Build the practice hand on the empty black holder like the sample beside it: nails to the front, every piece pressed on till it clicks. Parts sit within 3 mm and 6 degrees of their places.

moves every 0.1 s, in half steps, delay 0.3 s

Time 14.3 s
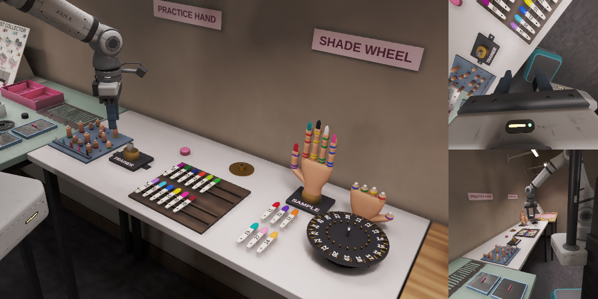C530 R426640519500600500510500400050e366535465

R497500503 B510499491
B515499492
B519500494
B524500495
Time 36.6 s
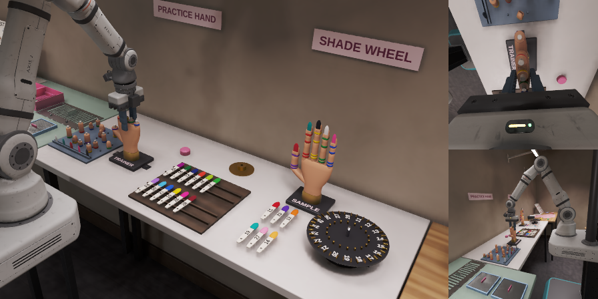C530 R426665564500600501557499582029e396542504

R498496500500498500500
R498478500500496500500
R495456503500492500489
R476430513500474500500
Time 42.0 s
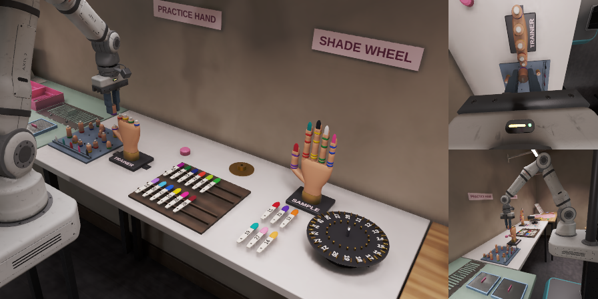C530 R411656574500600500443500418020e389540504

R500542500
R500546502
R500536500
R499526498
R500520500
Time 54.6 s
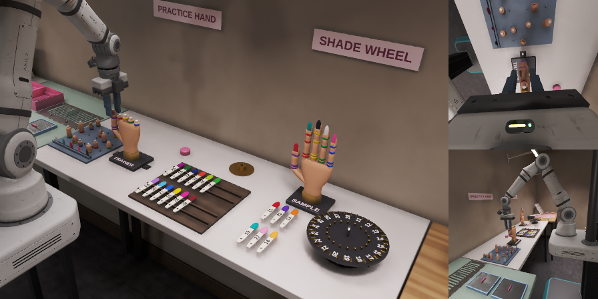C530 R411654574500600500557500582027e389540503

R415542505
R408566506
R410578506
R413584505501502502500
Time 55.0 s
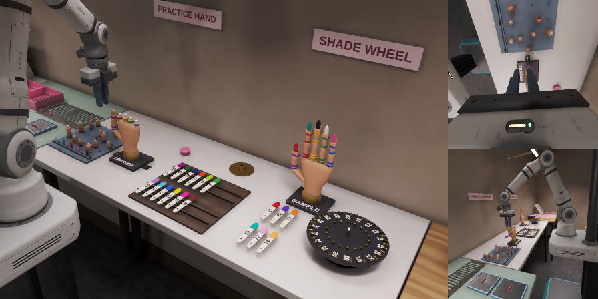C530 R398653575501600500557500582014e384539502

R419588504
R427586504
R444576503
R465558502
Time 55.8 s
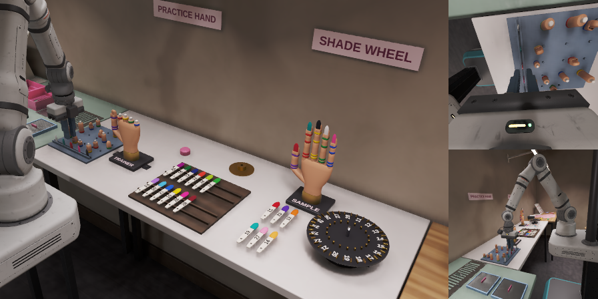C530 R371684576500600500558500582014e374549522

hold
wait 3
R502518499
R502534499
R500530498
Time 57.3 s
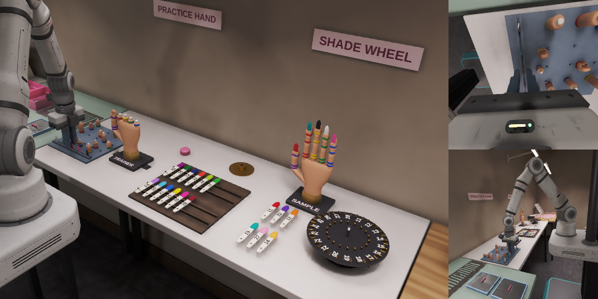C530 R371690576500600500558500582012e374552526

R500496500
R500472500
R500442500
R508410500
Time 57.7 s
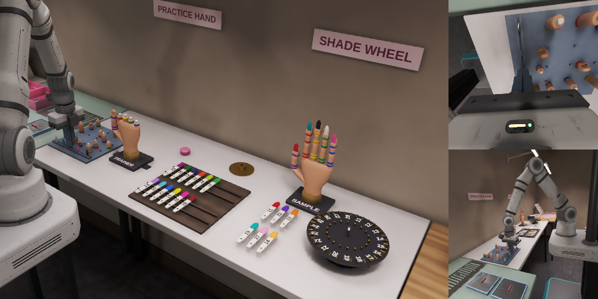C530 R371690576500600500558500582001e374552526

R523390499
R548388495
R574396492
R594408493
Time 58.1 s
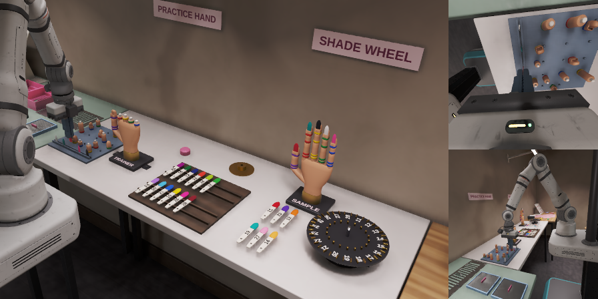C530 R372675576500600500557500582001e375544513

R604420493
R609434492
R607450492499498498500
R584476493
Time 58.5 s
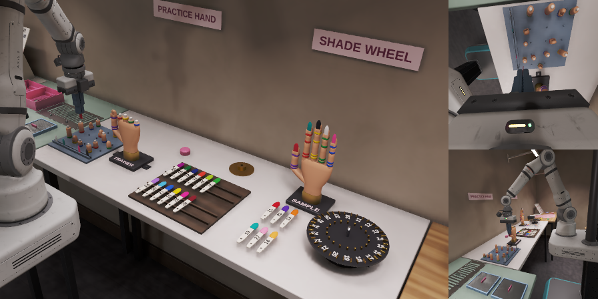C530 R389653575499600501557500582001e382538500

R554498496
R525506500
R508504500
hold
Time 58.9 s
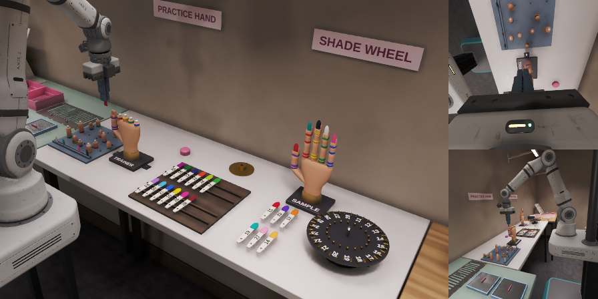C530 R409645573500600500557500582001e387537497

R500500500
hold
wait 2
R498508500500502500500
R496516499
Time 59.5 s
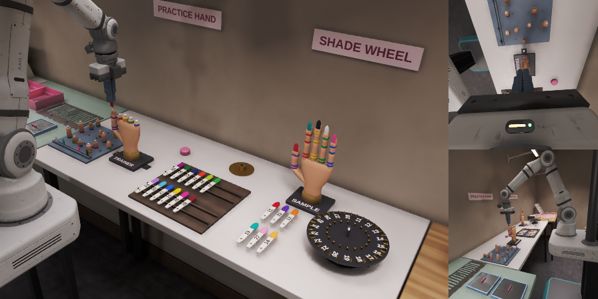C530 R411646573500600500557500582001e387538498

R496522499
R500522500
R502518500
R501512502
R500512502
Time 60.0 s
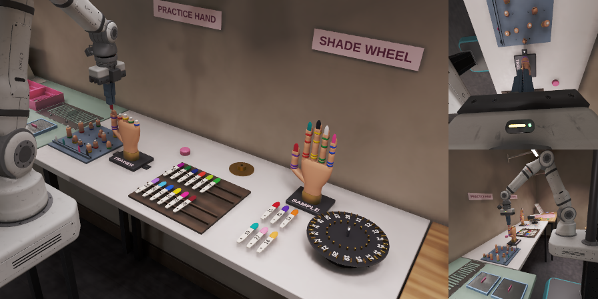C530 R410649573500600500558500582001e387538500

R500512500
R500510500
R500510500
hold
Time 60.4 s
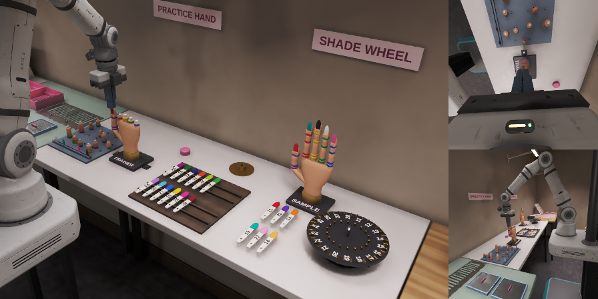C530 R410652573500600500558500582001e388539501

hold
R500500500
R500494498
R500492498
R502494499
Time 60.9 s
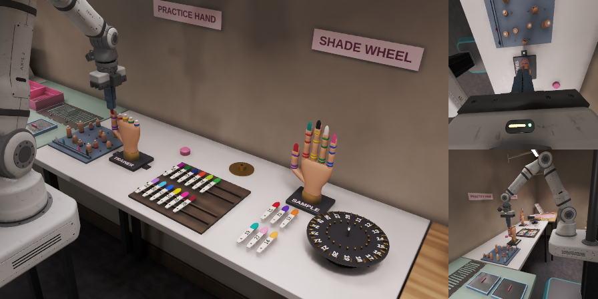C530 R410652573500600500557500582001e388539501

R502500500
hold
R500506500
R500510500
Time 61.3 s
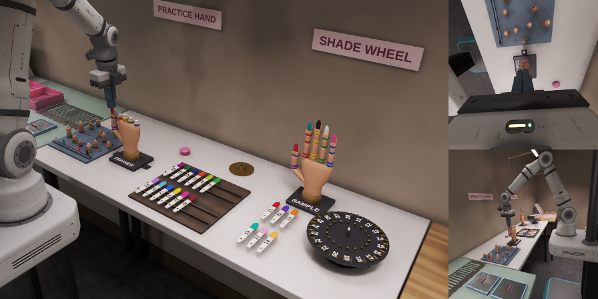C530 R411651573500600500557500582001e388539501

R500510500
R500506500
hold
hold
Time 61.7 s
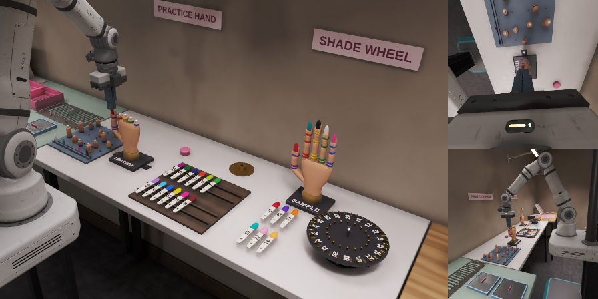C530 R411653573500600500558500582001e388539502

R500508500
R500514500
R500518500
R500522502
hold
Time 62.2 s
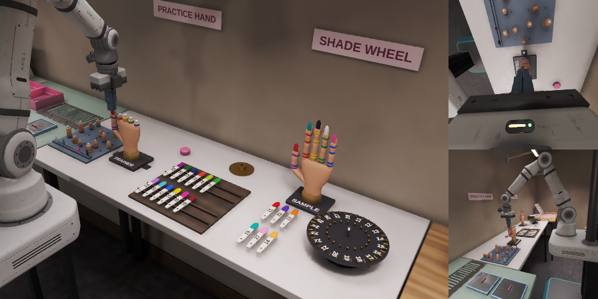C530 R411654573500600500558500582001e388539502

hold
R500514502
R500506500
R500504502
hold
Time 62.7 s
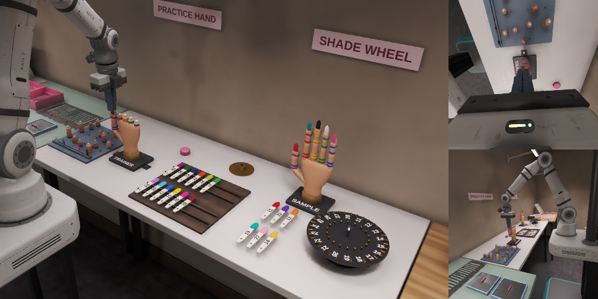C530 R411654573501600500558500582001e388539502

R500502502
hold
hold
R500502500502500500513
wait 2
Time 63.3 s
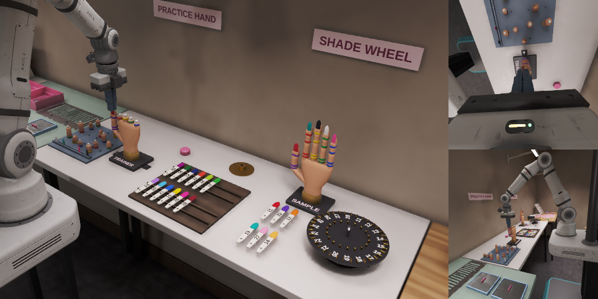C530 R411654573500600499558500582001e388539502

hold
R498490501
R497470505
R485458519500500500513
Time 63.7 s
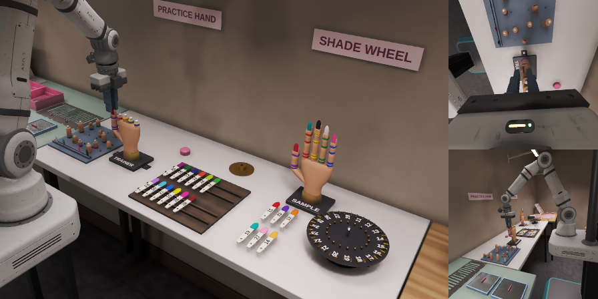C530 R411654573500600500557500582014e388539502

R465456543
R453484563
R447528572
R452570565
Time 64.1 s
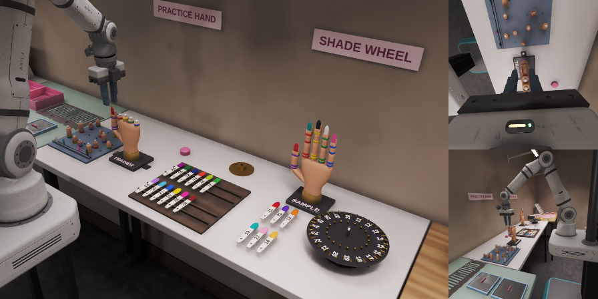C530 R407646578500600500558500582027e386539501

R464596549500498500500
R479608528
R491612512
R498600501
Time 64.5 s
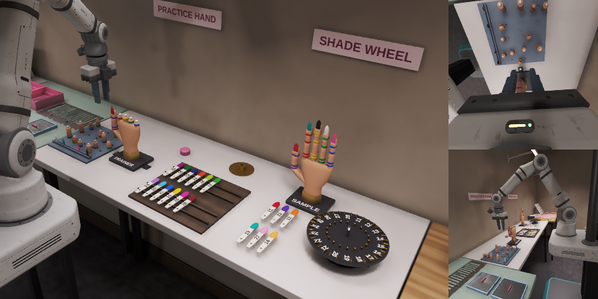C530 R397658591500600499557500582027e385546516

R498578500
R500548498
R500520498
hold
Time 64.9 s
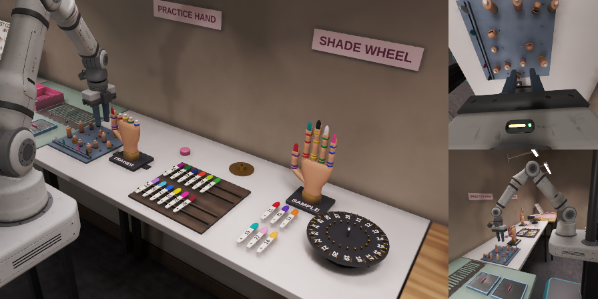C530 R396679593500600500557500582027e386555528

hold
hold
R500500500
hold
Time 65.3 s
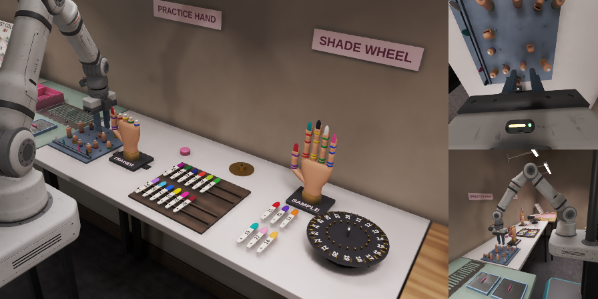C530 R396682592500600500557500582027e386556529

hold
R500518502
R498538501
R498546501
R498540500
R500528500
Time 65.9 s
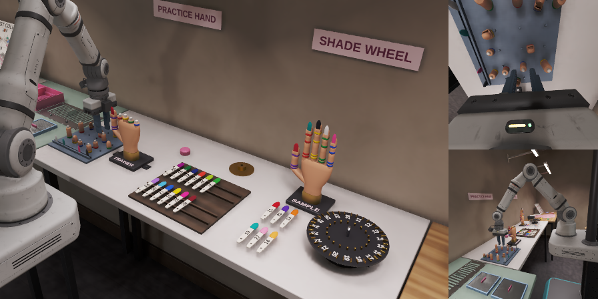C530 R396686593500600500557500582027e387558531

R500518500500500500473
hold
hold
hold
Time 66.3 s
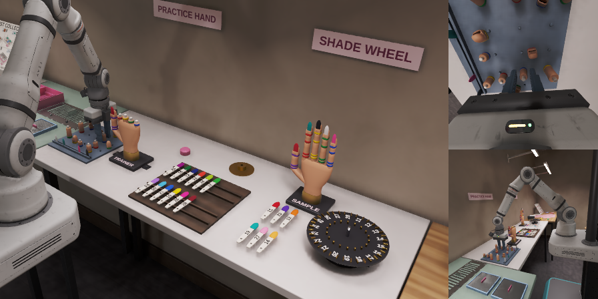C530 R395693593500600500557500582027e387561535

hold
hold
R500496500
R500472500
R500444500
